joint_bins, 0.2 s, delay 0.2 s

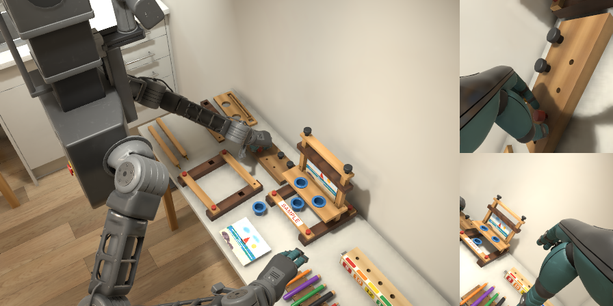R joints -50 26 81 120 111 -76 -50, 236 -562 372, 39 14 -91, 86 30 41, 96, tips 15 -12 123, 21 106 124, 4 106 125, -13 107 122. L joints 45 14 -77 70 5 -63 43, 605 63 47, 14 40 -91, -94 34 0, 16, tips 15 -25 124, 16 -69 125, 6 -43 74, -10 -40 66. Torso joints 558. Base. Camera -114 -946 1366, 34 59 -73, 85 -53 -3

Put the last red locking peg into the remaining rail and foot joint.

128 128 128 128 128 128 128 255 128 128 128 128 128 128 128 128 128 128 128 128 128 128 128 128 128 128 128 12 128 126 128 128 131 128 128 128 128 128 128 128 128 128 128 128
